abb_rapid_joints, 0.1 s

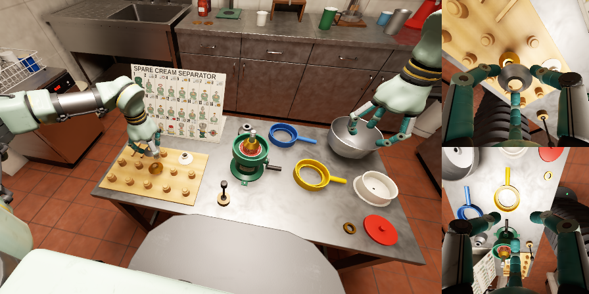R joints 109 50 -99 97 -116 114 35, 503 -299 1070, 0 0 -100, -89 45 0, 54, tips 0 -35 147, 30 17 147, -30 17 146. L joints 83 59 -96 103 -125 94 5, 474 344 884, 1 0 -100, 98 -20 1, 53, tips 0 35 147, 30 -17 146, -30 -17 146. Torso joints 383. Base. Head 11 50. Camera 102 15 1413, 63 12 -77, 19 -98 0
T_ROB_R: MoveAbsJ [108.5,50.3,-99.2,97.0,-115.7,114.4,35.0], vmax, fine, tool0;
T_ROB_R: g_MoveTo 53.6;
T_ROB_R: Set_thumb [0.0,-34.6,146.6];
T_ROB_R: Set_index [30.3,17.3,146.7];
T_ROB_R: Set_middle [-30.3,17.3,146.4];
T_ROB_L: MoveAbsJ [82.9,58.8,-95.7,102.7,-125.3,94.5,4.6], vmax, fine, tool0;
T_ROB_L: g_MoveTo 53.1;
T_ROB_L: Set_thumb [0.0,34.5,146.6];
T_ROB_L: Set_index [30.2,-17.1,146.4];
T_ROB_L: Set_middle [-29.9,-17.1,146.4];
Set_torso [382.8];
Set_base [0.0,0.0,0.0];
Set_head [10.7,50.1];

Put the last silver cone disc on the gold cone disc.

T_ROB_R: MoveAbsJ [108.8,50.3,-99.2,96.9,-115.6,114.6,34.9], vmax, fine, tool0;
T_ROB_R: g_MoveTo 53.8;
T_ROB_R: Set_thumb [0.0,-34.7,146.6];
T_ROB_R: Set_index [30.4,17.4,146.6];
T_ROB_R: Set_middle [-30.4,17.4,146.3];
T_ROB_L: MoveAbsJ [88.0,52.0,-95.6,104.5,-124.3,100.2,10.1], vmax, fine, tool0;
T_ROB_L: g_MoveTo 38.3;
T_ROB_L: Set_thumb [0.0,29.7,145.6];
T_ROB_L: Set_index [23.3,-13.2,144.6];
T_ROB_L: Set_middle [-23.2,-13.7,144.8];
Set_torso [380.7];
